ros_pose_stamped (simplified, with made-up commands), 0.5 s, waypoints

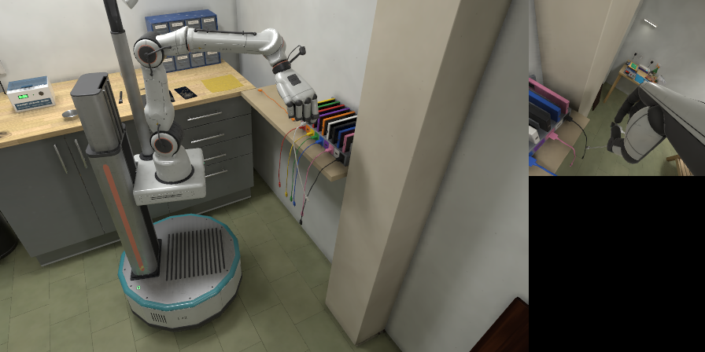R 576 -210 1109, 16 -1 -99, 32 -94 6, 1, tips 24 50 156, 26 81 158, 9 64 89, -15 61 80, -31 59 72. Base. Camera 241 -1273 1728, 13 78 -61, 98 -18 -1
pose: {position: {x: 0.5761, y: -0.2099, z: 1.1090}, orientation: {x: 0.983, y: 0.165, z: 0.079, w: 0.016}}
gripper: {position: 0.0009}
thumb: {thumb_x: 0.0242, thumb_y: 0.0500, thumb_z: 0.1557}
index: {index_x: 0.0255, index_y: 0.0807, index_z: 0.1579}
middle: {middle_x: 0.0095, middle_y: 0.0637, middle_z: 0.0893}
ring: {ring_x: -0.0146, ring_y: 0.0608, ring_z: 0.0798}
little: {little_x: -0.0310, little_y: 0.0594, little_z: 0.0724}
base: {forward: 0.0000, left: 0.0000, turn_left: 0.000}

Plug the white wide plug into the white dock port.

pose: {position: {x: 0.5668, y: -0.2118, z: 1.1604}, orientation: {x: 0.981, y: 0.179, z: 0.078, w: 0.014}}
gripper: {position: 0.0005}
thumb: {thumb_x: 0.0249, thumb_y: 0.0590, thumb_z: 0.1516}
index: {index_x: 0.0270, index_y: 0.0719, index_z: 0.1531}
middle: {middle_x: 0.0095, middle_y: 0.0638, middle_z: 0.0894}
ring: {ring_x: -0.0148, ring_y: 0.0611, ring_z: 0.0793}
little: {little_x: -0.0302, little_y: 0.0594, little_z: 0.0728}
base: {forward: -0.0002, left: -0.0001, turn_left: 0.000}
